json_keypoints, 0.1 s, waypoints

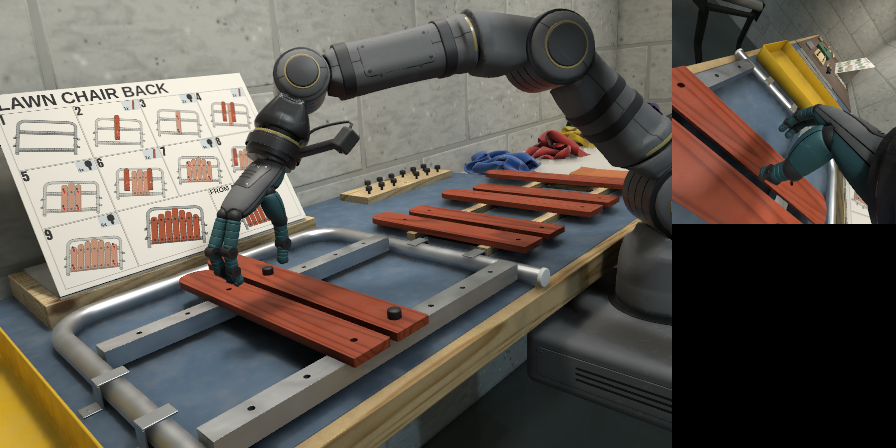R 327 495 89, 0 -3 -100, -1 100 -3, 54, tips 12 6 105, 20 72 105, 5 73 105. Base. Camera -167 803 289, 73 -63 -27, -67 -73 -10
{"arm": {"points": [326.8, 498.1, 208.6, 327.5, 457.7, 89.8, 326.7, 531.5, 87.6], "thumb": [12.3, 6.0, 104.6], "index": [20.1, 72.3, 105.1], "middle": [5.3, 72.5, 105.3]}, "base": [0.0, 0.0, 0.000]}

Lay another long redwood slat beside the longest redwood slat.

{"arm": {"points": [326.9, 495.1, 214.9, 327.8, 458.1, 94.9, 327.0, 532.4, 94.9], "thumb": [12.3, 5.2, 104.6], "index": [20.1, 71.7, 105.1], "middle": [5.2, 72.0, 105.4]}, "base": [0.0, 0.9, 0.000]}
